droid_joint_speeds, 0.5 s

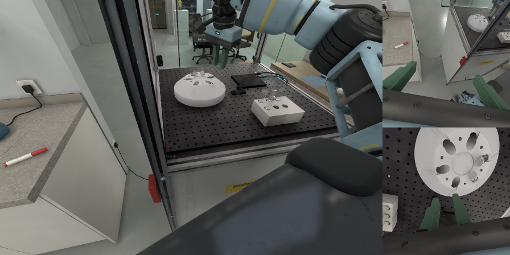R joints 128 46 -99 70 -85 101 -80, 555 -398 1235, 13 -12 -99, 97 23 10, 25. L joints 59 111 24 117 -35 86 10, 196 310 1458, 61 -47 -63, -61 -79 -1, 110. Torso joints 500. Base. Head -29 42. Camera 110 -40 1431, 65 -35 -67, -48 -88 0

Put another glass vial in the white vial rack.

[-0.12, -0.24, -0.01, -0.23, -0.24, -0.31, -0.70, 0.77, 0.00, 0.00, 0.00, 0.00, 0.00, 0.00, 0.00, 0.00, 0.000, 0.000, 0.000, 0.000, 0.00, 0.00]
